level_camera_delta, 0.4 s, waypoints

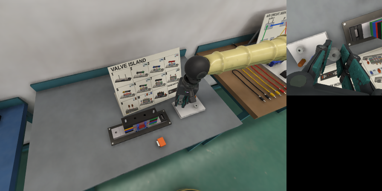R 200 556 358, -1 100 0, -97 -1 25, 23. Base. Camera 1544, 1 82 58, 100 -2 0

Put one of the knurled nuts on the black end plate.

R435472476501406500477 B500500500
